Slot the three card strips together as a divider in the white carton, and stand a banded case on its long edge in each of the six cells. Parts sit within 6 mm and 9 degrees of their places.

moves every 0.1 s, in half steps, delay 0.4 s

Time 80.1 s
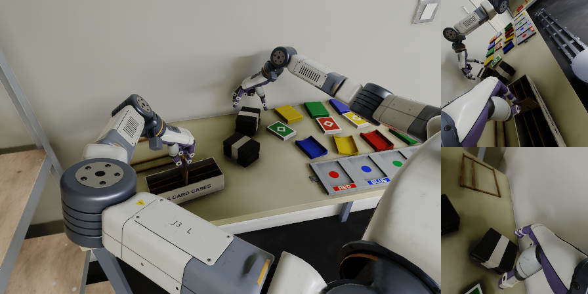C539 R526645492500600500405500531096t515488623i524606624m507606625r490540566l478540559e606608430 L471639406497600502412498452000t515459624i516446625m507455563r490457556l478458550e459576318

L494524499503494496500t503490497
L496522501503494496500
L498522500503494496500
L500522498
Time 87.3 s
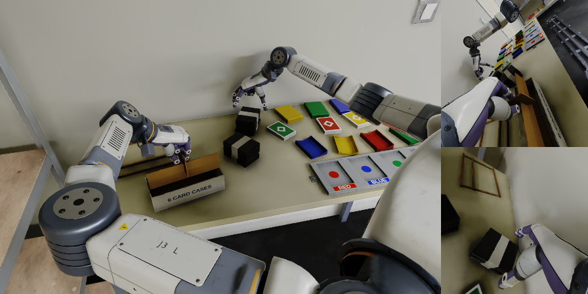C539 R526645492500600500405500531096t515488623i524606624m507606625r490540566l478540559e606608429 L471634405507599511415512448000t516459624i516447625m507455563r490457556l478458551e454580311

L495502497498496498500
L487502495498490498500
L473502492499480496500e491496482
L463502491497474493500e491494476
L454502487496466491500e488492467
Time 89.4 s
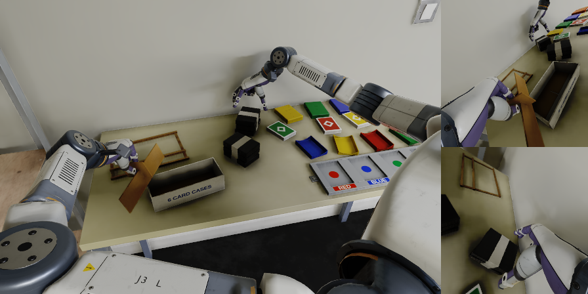C539 R526645492500600500405500531096t515488623i524606624m507606625r490540566l478540559e606608430 L437635396520597514495515401000t516459624i516447625m507455563r490457556l478458551e448575289

L456526485496464491500e500490500
L460538486497466493500e500496502
L466546487497470493500e499506504
L477556491497480495500e499524506
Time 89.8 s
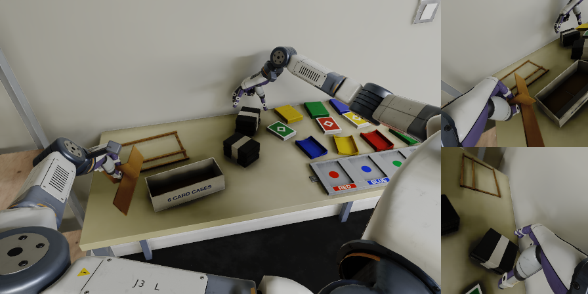C539 R526645492500600500405500531096t515488623i524606624m507606625r490540566l478540559e606608430 L428636393523596516522511403000t516459624i516447625m507455563r490457556l478458551e448573287

L491558496498490498500
L498554500
L500540500
L500522500
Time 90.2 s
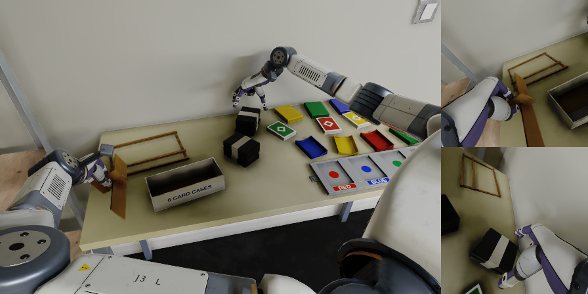C539 R526645492500600500405500531096t515488623i524606624m507606625r490540566l478540559e606608429 L420643390524595519542507410000t516459624i516447625m507455563r490457556l478458551e448574288

hold
hold
L500504500
L500508500
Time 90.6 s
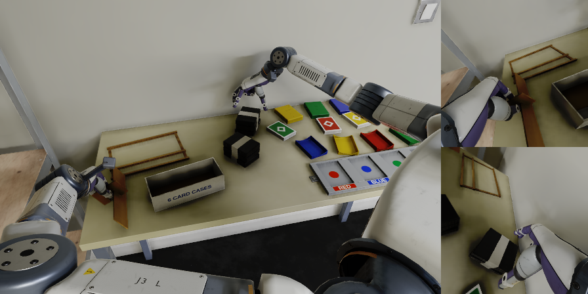C539 R526645492500600500405500531096t515488623i524606624m507606625r490540566l478540559e606608429 L420652390524595519545507411000t516459624i516447625m507455563r490457556l478458551e448579289

L500512500498500498500
L500512500
hold
hold
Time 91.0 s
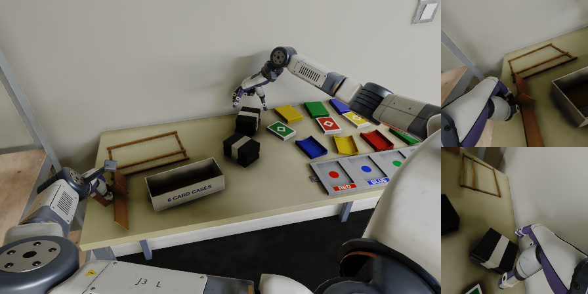C539 R526645492500600500405500531096t515488623i524606624m507606625r490540566l478540559e606608429 L420653390524595519544507411000t516459624i516447625m507455563r490457556l478458551e448580289

hold
Lt502483493i503518492
L500498500t501494498i501506498
Lt500501500i499499500
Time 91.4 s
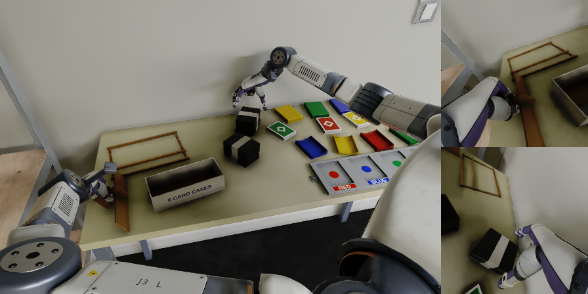C539 R526645492500600500405500531096t515488623i524606624m507606625r490540566l478540559e606608429 L420655390525595519545506411000t516459624i516447625m507455563r490457556l478458551e448581289

Lt500503500i497497500
Lt500505500i498495500
L500498500t500514499i498487499m500500502r500502504l501502503
L496492499i498489500m500503505r500501504l500501503
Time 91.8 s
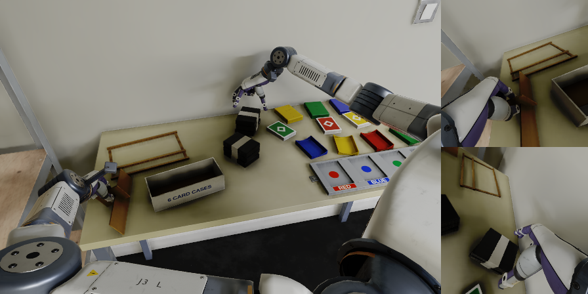C539 R526645492500600500405500531096t515488623i524606624m507606625r490540566l478540559e606608429 L420655390525595519545506411000t516460625i517445626m507455563r490457556l478458551e448581289

L493482496t499508500i499493500m500500505r500502507l500501504
L487472495i500499500m500500503
L485464495m500500502r500500504
L481452494m500500502r500500502l501500502
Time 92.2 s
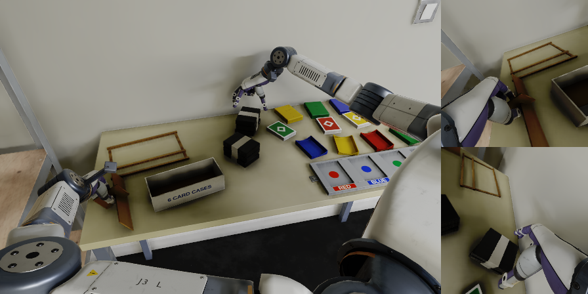C539 R526645492500600500405500531096t515488623i524606624m507606625r490540566l478540559e606608429 L420654390525595518545506411010t516471624i515435625m507456565r490459559l478460554e448580289

L482442488500500502500r500500502
L508448471494494507500m500500502
L544466452491486513500m499500502r500500502l500500501
L575484452491484514500m499500502
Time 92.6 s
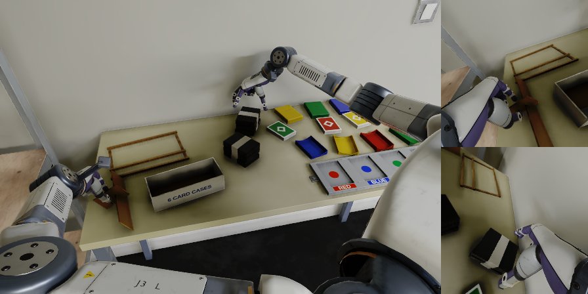C539 R526645492500600500405500531096t515488623i524606624m507606625r490540566l478540559e606608429 L417648389525595519545506411013t515473624i515433625m507457569r490459564l478460556e448578288

L584494460493488513500m500500502l500501501e519404477
L589502475494492511500m500500502e518434493
L599508496492498511500m500500502e507476495
L609508516491502513500l501500501e495518503
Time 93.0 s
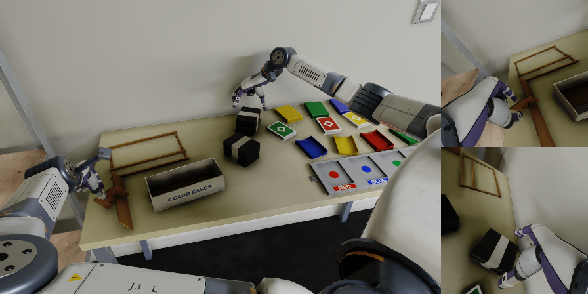C539 R526645492500600500405500531096t515488623i524606624m507606625r490540566l478540559e606608429 L422641382517597516550506414013t515473624i515433625m506457571r490460566l478460558e449564280

L614504533493506513500e489544516
L614502543493508513500e489546533
L610502551494512511500e498526559
L607502554494514509500e507506575
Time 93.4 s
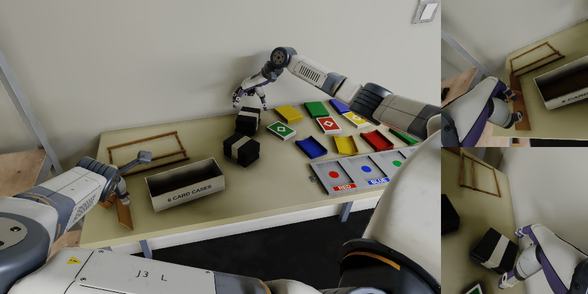C539 R526645492500600500405500531096t515488623i524606624m507606625r490540566l478540559e606608429 L441641380509599512551505414013t515473624i515433625m506457573r490460566l478461559e451557279

L601504553494514509500e516492583
L589502546496512507500e519492577
L564502535497508505500
L538502522
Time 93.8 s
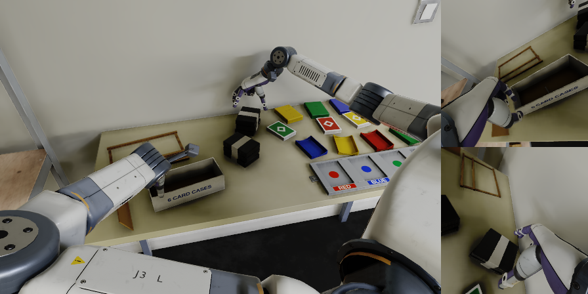C539 R526645492500600500405500531096t515488623i524606624m507606625r490540566l478540559e606608429 L461642388502600507545506411013t515473624i515433625m506457574r490459567l479460559e450563289

hold
L504500501500502500500
hold
hold
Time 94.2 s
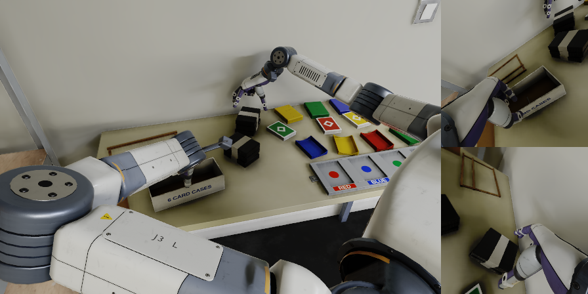C539 R526645493500600500405500531096t515488623i524606624m507606625r490540566l478540559e606608429 L475642395498600505540506408013t515473624i515433625m506457574r490459567l479460559e453562301

L500500500
Lt500502500i500497501m500500502
Lt500511502i500488502m499501514
Lt500525502i503474502m498486537
